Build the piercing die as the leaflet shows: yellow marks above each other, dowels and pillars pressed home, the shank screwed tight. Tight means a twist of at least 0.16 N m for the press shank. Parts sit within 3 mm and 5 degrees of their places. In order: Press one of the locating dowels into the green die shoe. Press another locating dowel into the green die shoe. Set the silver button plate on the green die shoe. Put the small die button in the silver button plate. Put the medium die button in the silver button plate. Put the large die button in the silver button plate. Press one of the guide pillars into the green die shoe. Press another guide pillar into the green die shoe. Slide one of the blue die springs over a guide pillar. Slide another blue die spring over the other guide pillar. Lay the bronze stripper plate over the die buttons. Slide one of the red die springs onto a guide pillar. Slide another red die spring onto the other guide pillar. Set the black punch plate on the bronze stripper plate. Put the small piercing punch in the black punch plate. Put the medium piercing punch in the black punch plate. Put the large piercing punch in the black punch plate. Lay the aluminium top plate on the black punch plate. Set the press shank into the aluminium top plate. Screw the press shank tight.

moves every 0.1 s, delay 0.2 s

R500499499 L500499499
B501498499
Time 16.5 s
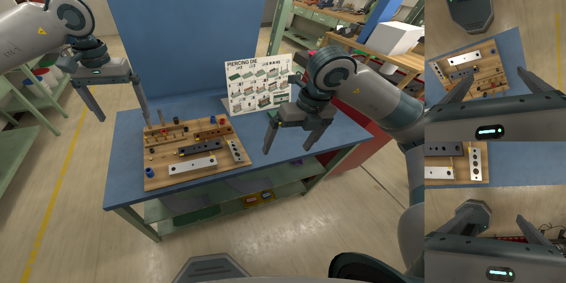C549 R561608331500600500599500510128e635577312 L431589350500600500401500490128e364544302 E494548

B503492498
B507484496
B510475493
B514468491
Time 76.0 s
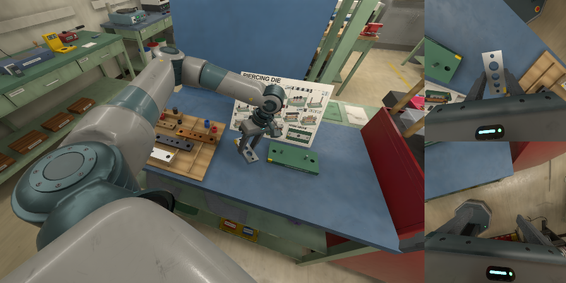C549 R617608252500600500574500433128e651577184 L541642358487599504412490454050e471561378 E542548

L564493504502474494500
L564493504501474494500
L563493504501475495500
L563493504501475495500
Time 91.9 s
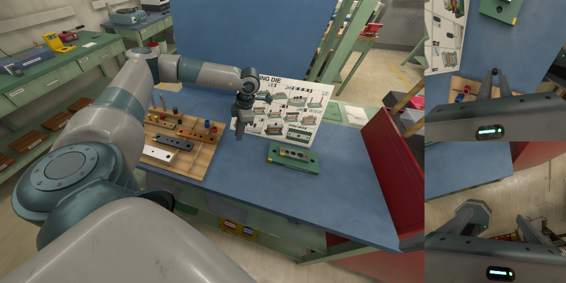C549 R617608252500600500574500433128e652577184 L536638372499600500507500400017e452561379 E542548

L575499486501518499500
L575499488501518499500
L573500489500518499500
L570502491500517499500
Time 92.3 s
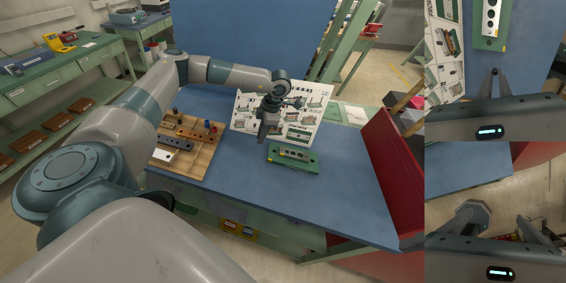C549 R617608252500600500574500433128e651577184 L559638368499600500487500401017e475562378 E542548

L561507493500515499500
L552512495501512499500
L539519497501509499500
L527523498501506499500
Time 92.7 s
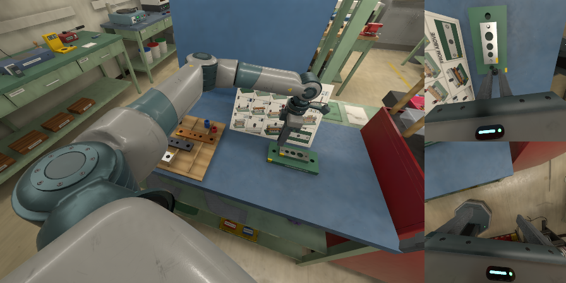C549 R617608252500600500574500433128e651577184 L579639365499600499471499404017e495563372 E542548

L515523499
L507518500
L502511500500501499500
hold
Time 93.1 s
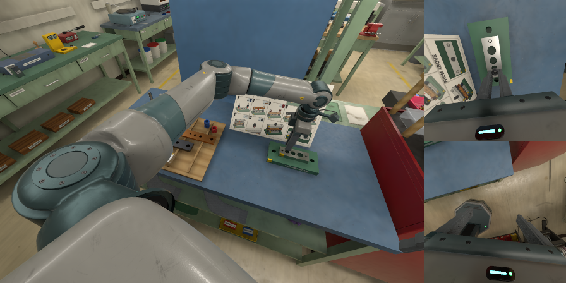C549 R617608252500600500574500433128e651577184 L586646365499600500466500406017e502567369 E542548

hold
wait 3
L498499500
L497499501
hold
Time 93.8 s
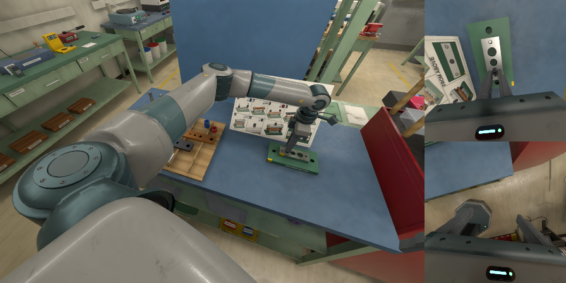C549 R617608252500600500574500433128e651577184 L587648365500600500465500406017e502568369 E542548

hold
L498500500
hold
hold
hold
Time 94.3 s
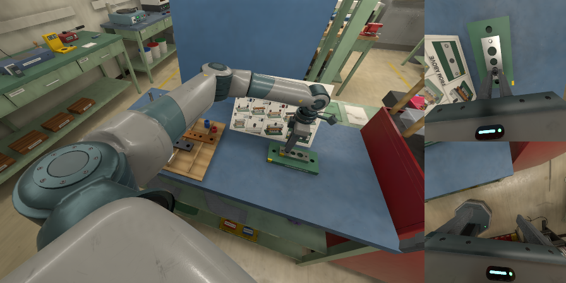C549 R617608252500600500574500433128e651577184 L586648365500600500465500406017e502568369 E542548

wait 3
L498501500
L498504500
L498507500
L499508500
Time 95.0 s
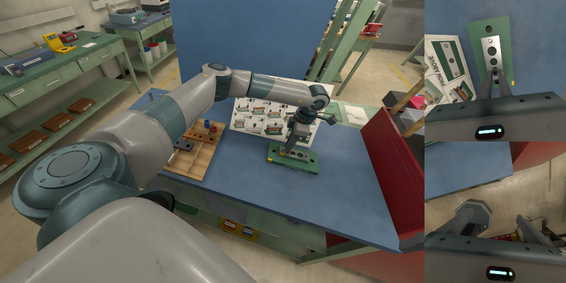C549 R617608252500600500574500433128e651577184 L586649365500600500465500406017e502569369 E542548

L499508500
L499507499
hold
hold
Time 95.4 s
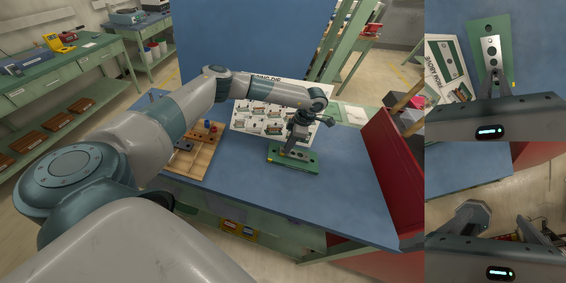C549 R617608252500600500574500433128e651577184 L586651365500600500465500406017e502570369 E542548

hold
hold
L499499500500500500518
hold
hold
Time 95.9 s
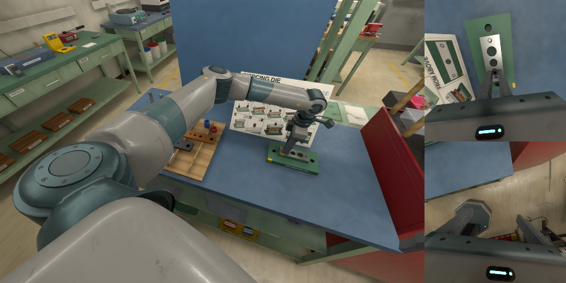C549 R617608252500600500574500433128e651577184 L586652365500600500465500406017e502571369 E542548

hold
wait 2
L499493500
L497485500
L492473501500502499500e494484505
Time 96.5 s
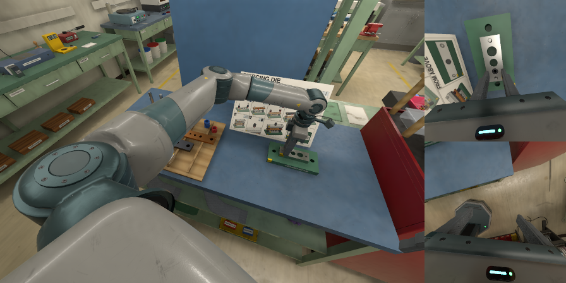C549 R617608252500600500574500433128e651577184 L586652365499600500465500406035e502570369 E542548

L482465504500503499500e483478510
L467466508500506500500
L451472512500508500500
L438482516500510500500
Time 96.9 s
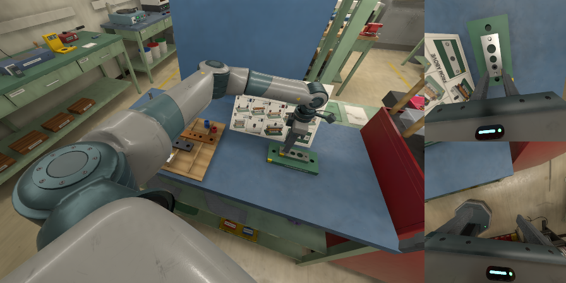C549 R617608252500600500574500433128e651577184 L582643366500600500463500407035e497565371 E542548

L430490518500511500500
L425495519499512500500
L424497519499512501500
L424498519499512501500
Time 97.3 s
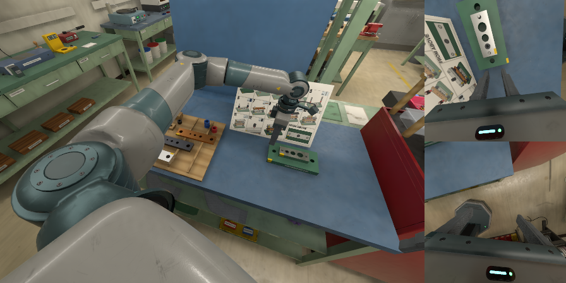C549 R617608252500600500574500433128e651577184 L563639371501600501453501412035e478562377 E542548

L424498519500512501500
L424498519500512501500
L424498519500512501500e430493496
Re500499501 L424499519500512501500
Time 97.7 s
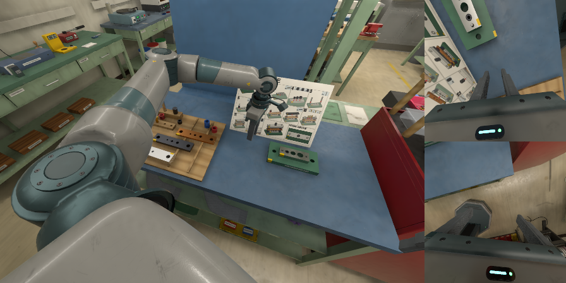C549 R617608252500600500574500433128e651577184 L540639378500600501442501419035e455561379 E542548

L424499518499512500500
L424498518499512500500
L424499518500512500500
L424498518500512501500
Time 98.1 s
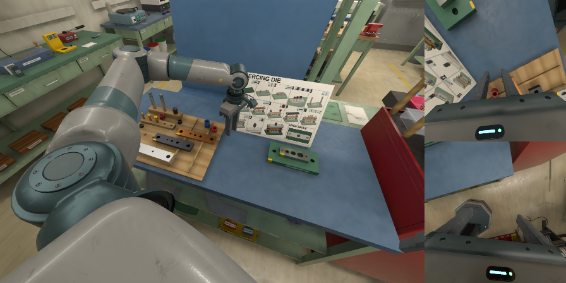C549 R617608252500600500574500433128e652577184 L517639384501600500431501427035e432559376 E542548

L424498519500512501500
L424498519500512501500
L425498519500512500500
L425498519500512500500
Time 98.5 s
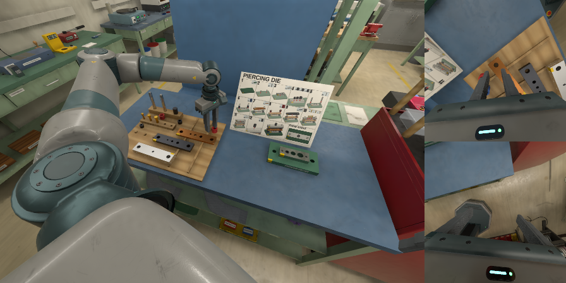C549 R617608252500600500574500433128e652577184 L494638390500600500423500437035e412558368 E542548

L425498518500512500500
L424498518500512501500
L424498518500512501500
L424498518500512501500
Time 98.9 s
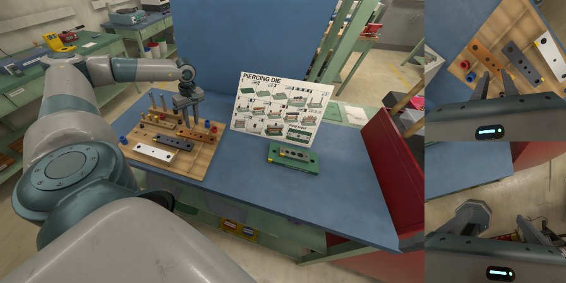C549 R617608252500600500574500433128e652577184 L471638397501600500415501447035e395557358 E542548

L425498518500512501500
L425498519501512500500
L425498519501512500500
L425498519501512500500e476498474
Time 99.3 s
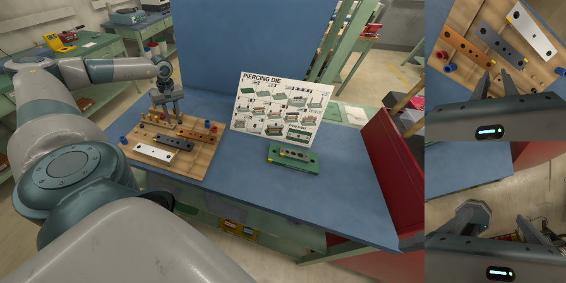C549 R617608252500600500574500433128e652577184 L448638403500600500409500459035e383556348 E542548

L425498518501512501500e480500477
Re500502502 L427498518500512501500e483501480
L430499516500511501500
L438501515500510501500
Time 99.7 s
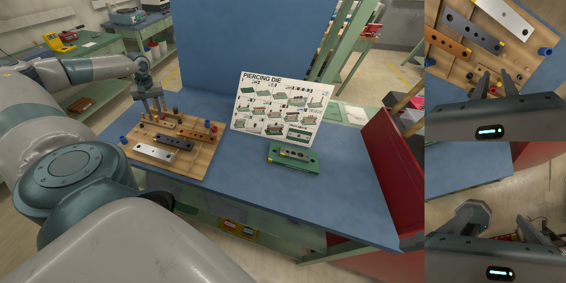C549 R617607252500600500574500433128e652577184 L425637409501600500404501471035e376554340 E542548

L447507512501508501500
L459513509501507501500
L471518506
L482518503
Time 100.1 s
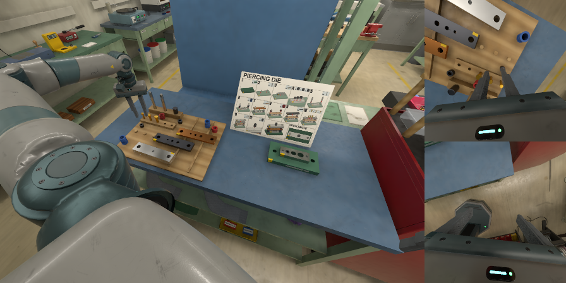C549 R617608252500600500574500433128e652577184 L407639414500600500402500480035e374554337 E542548

L491515501
L496509500
hold
hold
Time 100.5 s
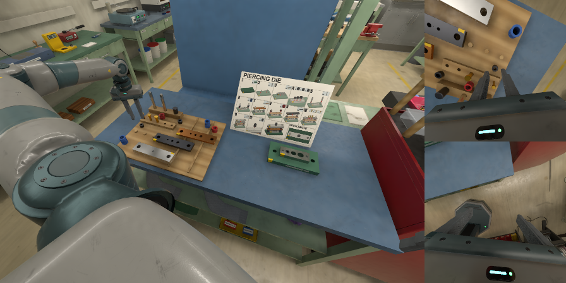C549 R617608252500600500574500433128e652577184 L403645415500600500402500483035e374555338 E542548

L500500499
hold
L500499499
hold
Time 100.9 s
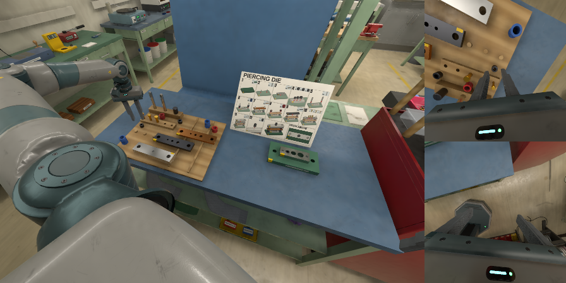C549 R617608252500600500574500433128e652577184 L403645415500600500402500483035e374555338 E542548

hold
L501498498
hold
L501498498
L501498498
hold
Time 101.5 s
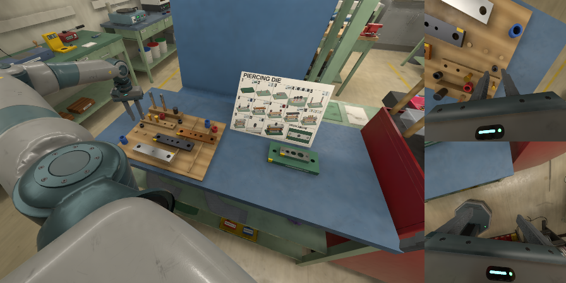C549 R617608252500600500574500433128e652577184 L403645415500600500402500482035e374555338 E542548

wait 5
L500502499500501500500
L500507499500502500500
L501515499500504500500
L501522499500505500500
L500525499500506500500
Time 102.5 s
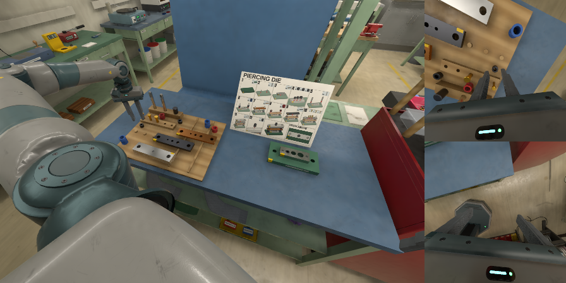C549 R617608252500600500574500433128e652577184 L403647415500600500401500484035e375555338 E542548

L500525499500505500500
L500520499501504500500
L500514499501503500500
hold
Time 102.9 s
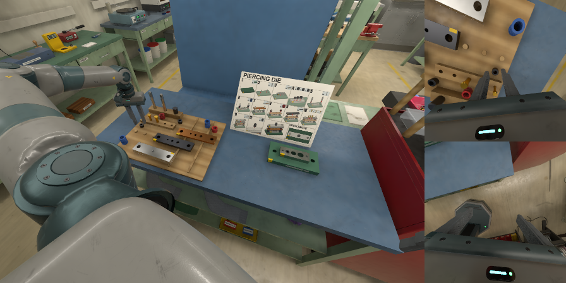C549 R617608252500600500574500433128e652577184 L403654415500600499401500489035e377555341 E542548

hold
L500500498
hold
hold
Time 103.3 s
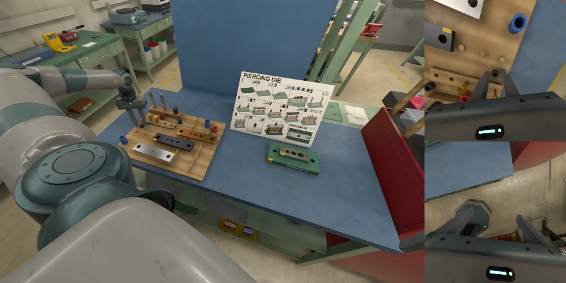C549 R617608252500600500574500433128e652577184 L403657415500600500400500491035e377555341 E542548

L500499499
hold
hold
L500499499500500500465
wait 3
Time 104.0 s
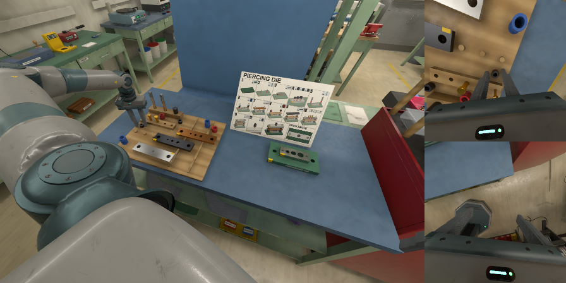C549 R617608252500600500574500433128e652577184 L403657415500600500400500491021e377556341 E542548

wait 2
L500491499
L501483498
L506470497500499500500
L512461495500498500500
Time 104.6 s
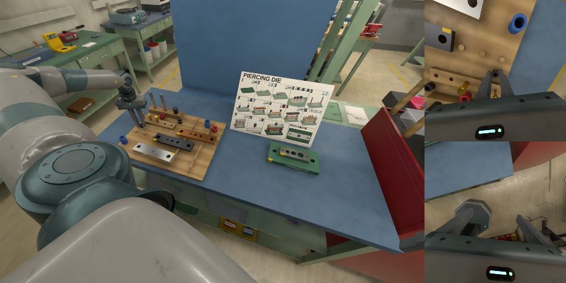C549 R617608252500600500574500433128e652577184 L403656415500600500400500491021e377555341 E542548

Re500500500 L522458493500495500500e495500494
L532460490500493500500
L545467487500491500500
L557474484500490500500
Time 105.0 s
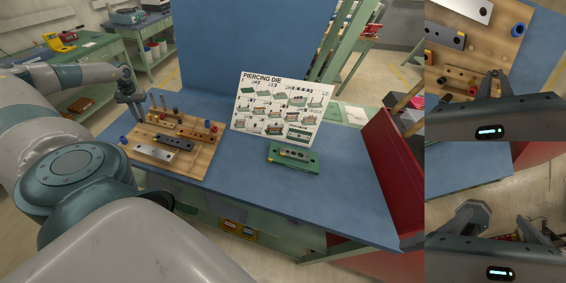C549 R617608252500600500574500433128e652577184 L409645413500600500401500487021e374555338 E542548

L567481481500489499500
L572487479499488499500
L574493478499487499500
L575497478499487499500
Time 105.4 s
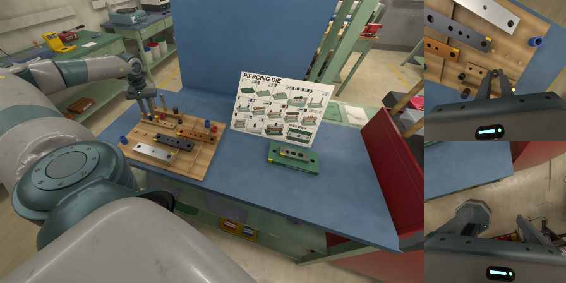C549 R617608252500600500574500433128e652577184 L430638408500600500403500474021e377555341 E542548

L575499478500487500500
L575500478500488500500
L575500478500488500500
L576500478500488499500e540503535
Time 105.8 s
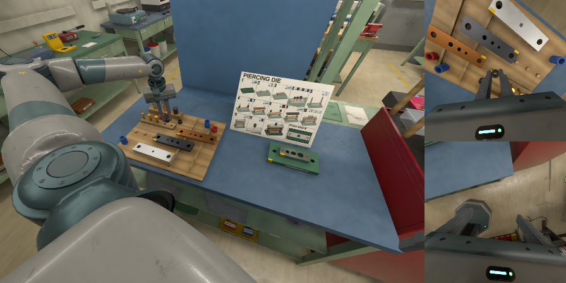C549 R617608252500600500574500433128e652577184 L450638402499600500407500463021e385556350 E542548

L576500477500487499500e543502535
L576499478500487499500
L575499478500487499500
L575499478500488500500
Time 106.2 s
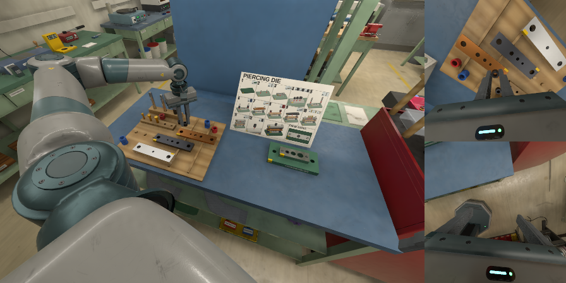C549 R617608252500600500574500433128e652577184 L474638396500600500413500451021e397557360 E542548

L575500478500488500500
L575500478500488500500
L575500478500487499500e566504527
L575500478500487499500e568503524
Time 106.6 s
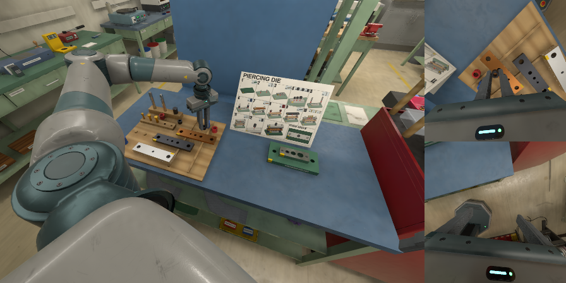C549 R617608252500600500574500433128e652577184 L497639389499600500420500440021e415559370 E542548

L575500478500488499500e571501521
L575500478500488499500
L575500478501488500500
L575500478501487500500
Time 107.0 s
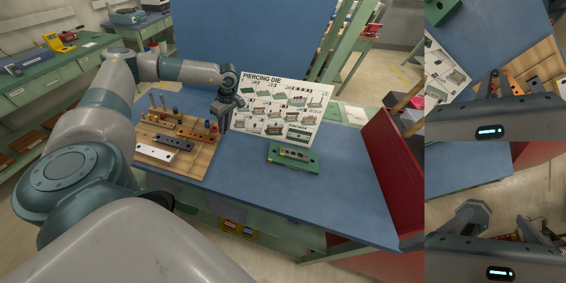C549 R617608252500600500574500433128e652577184 L520639383500600500429500429021e436559377 E542548

L575500478501487500500
L575500479500487499500
L575500478500488499500
L575500479500488499500
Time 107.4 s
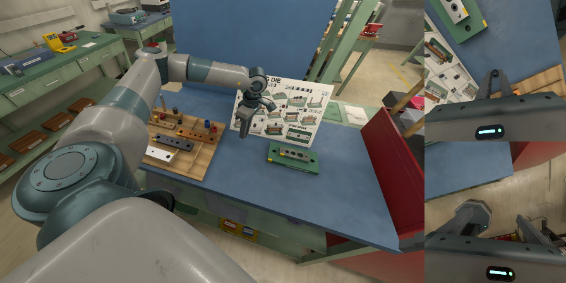C549 R617608252500600500574500433128e652577184 L543639376499600500440499420021e459561379 E542548

L575500478501488499500e576502489
L575500478501488499500
L573500479501488499500
L569500480501488499500
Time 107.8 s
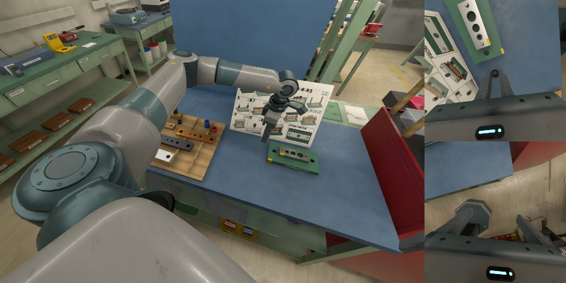C549 R617608252500600500574500433128e651577184 L566640370499600500451499413021e482562376 E542548

L561503482501489499500
L552508485501491499500
L539514489500493499500
L528519492500495499500
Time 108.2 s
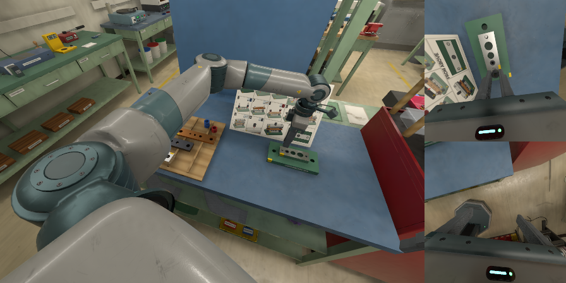C549 R617608252500600500574500433128e651577184 L586640364499600500461500408021e502563370 E542548

L516520495
L508517497
L503510499
hold
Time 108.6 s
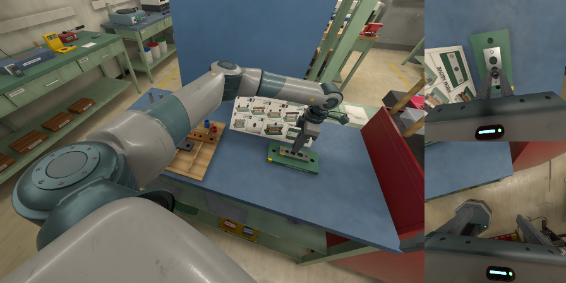C549 R617608252500600500574500433128e651577184 L594647362500600500466500406021e509567366 E542548

hold
hold
hold
hold
L498500500
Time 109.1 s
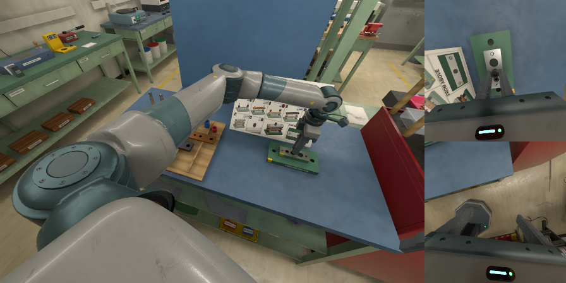C549 R617608252500600500574500433128e651577184 L594648362500600500465500406021e509567365 E542548

L497500501
hold
hold
hold
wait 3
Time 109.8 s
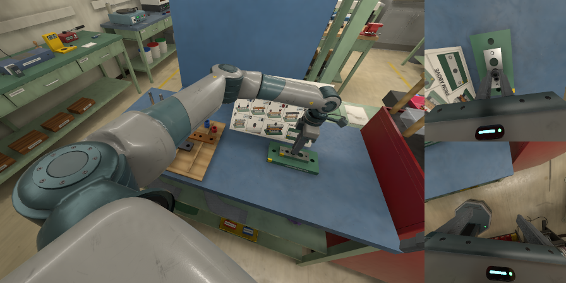C549 R617608252500600500574500433128e651577184 L594648362500600500465500406021e509568365 E542548

hold
L498502500
L498504500
L498507500
L499507499
L499507499
L499506499
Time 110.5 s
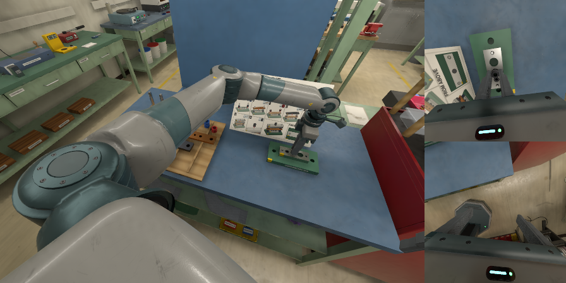C549 R617608252500600500574500433128e651577184 L594650362500600500466500406021e509569365 E542548

hold
hold
hold
hold
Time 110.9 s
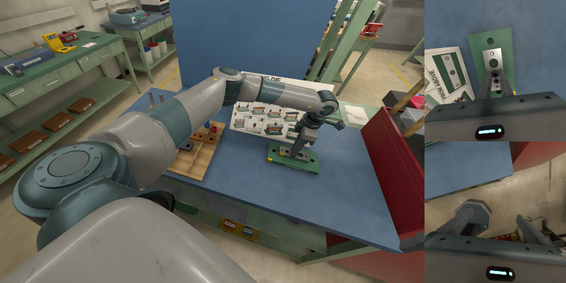C549 R617608252500600500574500433128e651577184 L594652362500600500465500406021e509570365 E542548

L498499500500500500518
hold
hold
hold
hold
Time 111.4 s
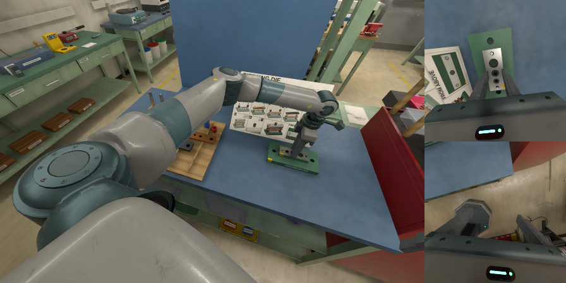C549 R617608252500600500574500433128e651577184 L594652362500600500465500406039e509570365 E542548

hold
L499493500
L498485500
L493473502500502500500
L485465506500505500500
L470466512500509500500
L455472518500512500500
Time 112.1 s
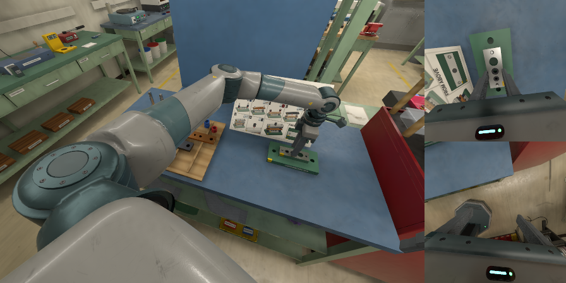C549 R617608252500600500574500433128e651577184 L592646363500600500464500407039e507566366 E542548

L442481524500514500500
L434489527500516500500
L430494529499517500500
L429497529499517500500
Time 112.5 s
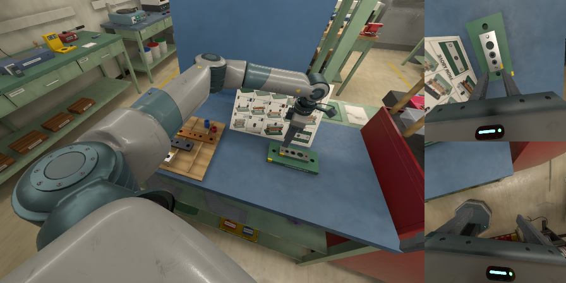C549 R617608252500600500574500433128e651577184 L577639369500600501451501413039e492562373 E542548

L429498529499517500500
L429498529500517501500e434496509
L429498529500518501500e436493506
L428498529500518501500
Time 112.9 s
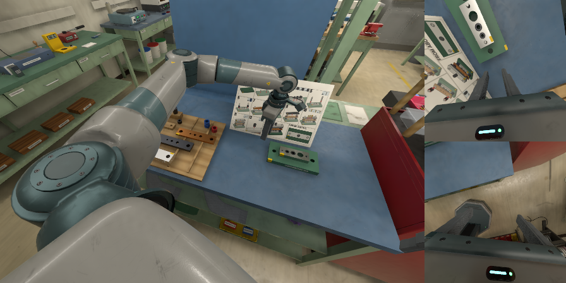C549 R617608252500600500574500433128e651577184 L556638379501600500436501423039e471561378 E542548

L428499529500518501500
L428498529499517500500
L429498529500517500500
L429498529500517500500
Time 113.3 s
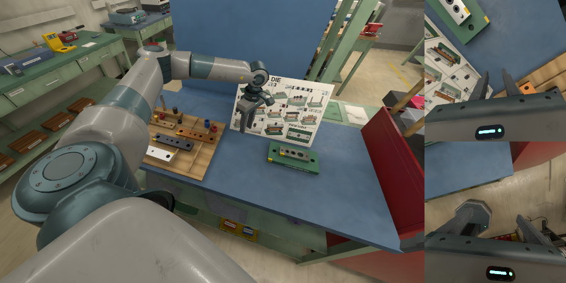C549 R617607252500600500574500433128e652576184 L535638388500600501422501437039e450559379 E542548

L429499529500517501500
L429499529500517501500e447494487
L429498529500517501500e449494485
L429498529500517500500
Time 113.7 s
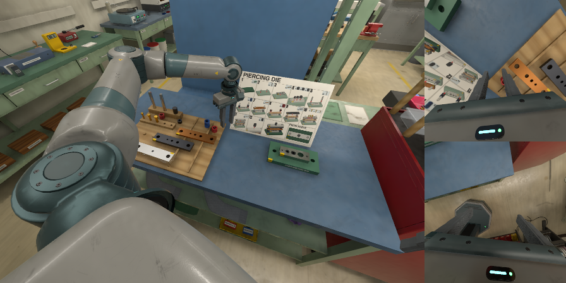C549 R617607252500600500574500433128e652577184 L513637398501600500412501452039e431559375 E542548

L429498529500518500500
L429498529500518500500
L429498529500517501500
L430498529500517501500
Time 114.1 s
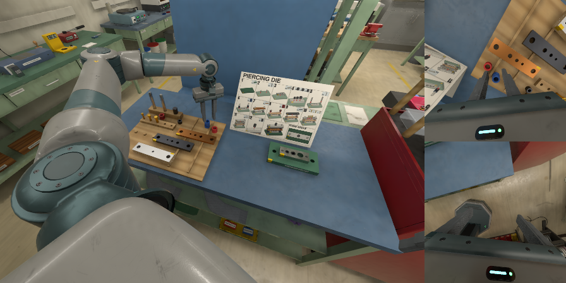C549 R617608252500600500574500433128e652577184 L491638407501600500405501469039e415558370 E542548

L432498528501517501500
L435499526501516500500
L442502523501514500500
L450507519500512500500
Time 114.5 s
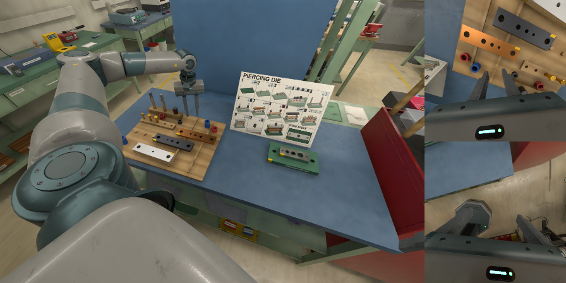C549 R617608252500600500574500433128e652577184 L468638417501600500401501489039e404558364 E542548

L462513515500509501500
L473518510501507501500
L484518506
L491516502
